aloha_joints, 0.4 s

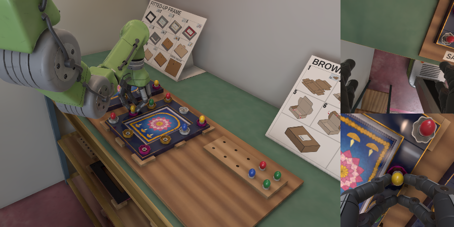R joints -32 11 17 76 131 133 47, 461 37 58, -1 -1 -100, -43 90 0, 14, tips 19 -14 145, 18 16 145, -18 7 143, -18 -6 143. L joints 46 -29 79 63 60 -148 114, 336 459 168, 0 0 -100, 17 -99 0, 126, tips 18 74 147, 18 -74 147, -18 -74 147, -18 74 147. Torso joints 798. Base. Camera -29 -627 584, 59 59 -56, 73 -68 5
[0.796, -0.513, 1.379, 1.100, 1.047, -2.577, 1.990, 1.00, 0.018, 0.074, 0.147, 0.018, -0.074, 0.147, -0.018, -0.074, 0.147, -0.018, 0.074, 0.147, -0.552, 0.194, 0.300, 1.330, 2.288, 2.317, 0.829, 0.11, 0.019, -0.014, 0.145, 0.018, 0.016, 0.145, -0.018, 0.007, 0.143, -0.018, -0.006, 0.143, 0.798, 0.000, 0.000, 0.000]

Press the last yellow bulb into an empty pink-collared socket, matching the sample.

[0.797, -0.517, 1.381, 1.102, 1.048, -2.578, 1.989, 1.00, 0.018, 0.074, 0.147, 0.018, -0.074, 0.147, -0.018, -0.074, 0.147, -0.018, 0.074, 0.147, -0.553, 0.177, 0.326, 1.350, 2.263, 2.354, 0.806, 0.15, 0.019, -0.017, 0.145, 0.018, 0.018, 0.145, -0.018, 0.009, 0.143, -0.018, -0.009, 0.143, 0.798, 0.000, 0.000, 0.000]
